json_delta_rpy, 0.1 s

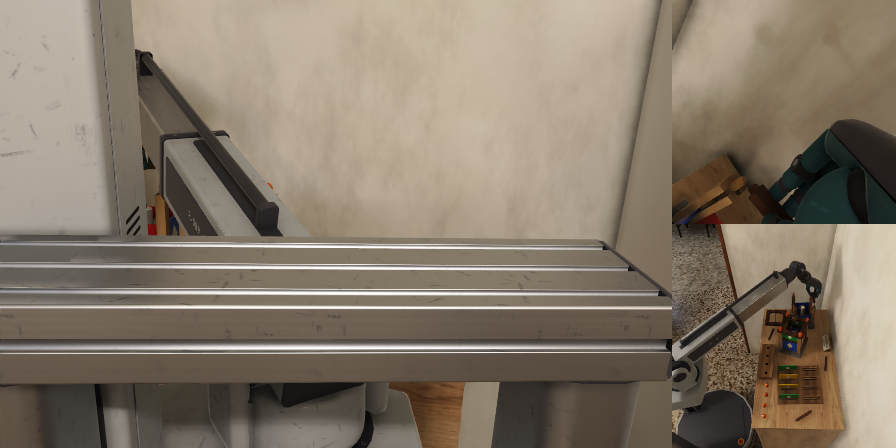R 818 336 1165, 0 -7 -100, 100 7 -1, 7, tips 15 35 122, 21 59 122, 3 55 123, -13 53 120, -27 54 107. Base. Camera -527 5 1492, 94 -6 -33, -5 -100 3

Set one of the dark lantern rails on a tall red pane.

{"arm": {"position": {"x": -0.8, "y": 0.0, "z": -2.0}, "rotation": {"roll": -0.6, "pitch": -0.4, "yaw": 0.0}, "grip": 0.00}}
